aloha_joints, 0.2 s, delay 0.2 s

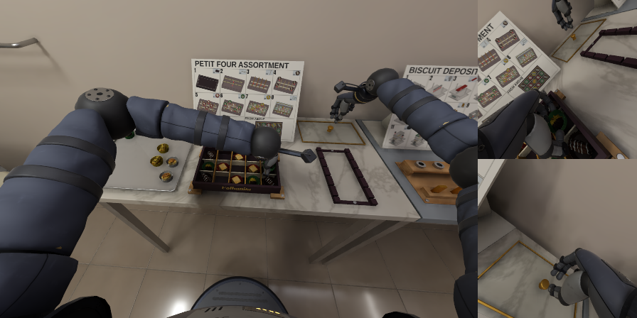R joints 84 42 -78 54 73 -58 16, 741 -377 77, 1 0 -100, 100 -3 1, 14, tips 15 32 124, 24 62 125, 7 61 125, -10 40 66, -21 39 59. L joints 96 10 -103 103 55 -71 86, 501 -86 38, 0 0 -100, -96 29 0, 24, tips 16 -20 106, 16 -74 107, 6 -45 64, -10 -42 57, -22 -42 52. Torso joints 623. Base. Head 2 48. Camera 129 3 483, 67 3 -74, 4 -100 0
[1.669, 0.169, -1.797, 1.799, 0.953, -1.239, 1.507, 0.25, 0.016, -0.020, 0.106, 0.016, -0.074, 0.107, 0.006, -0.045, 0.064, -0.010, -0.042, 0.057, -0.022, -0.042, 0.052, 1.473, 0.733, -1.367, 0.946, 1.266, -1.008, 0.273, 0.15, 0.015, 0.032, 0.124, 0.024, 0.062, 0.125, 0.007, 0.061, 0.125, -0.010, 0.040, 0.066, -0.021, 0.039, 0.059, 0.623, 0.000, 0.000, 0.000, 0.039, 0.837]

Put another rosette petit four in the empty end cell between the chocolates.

[1.649, 0.159, -1.808, 1.802, 0.927, -1.262, 1.556, 0.10, 0.016, -0.023, 0.105, 0.017, -0.070, 0.106, 0.006, -0.045, 0.065, -0.010, -0.042, 0.057, -0.021, -0.042, 0.052, 1.473, 0.733, -1.367, 0.947, 1.266, -1.008, 0.273, 0.15, 0.015, 0.032, 0.124, 0.024, 0.062, 0.126, 0.007, 0.061, 0.125, -0.010, 0.040, 0.066, -0.021, 0.039, 0.059, 0.623, 0.000, 0.000, 0.000, 0.039, 0.837]
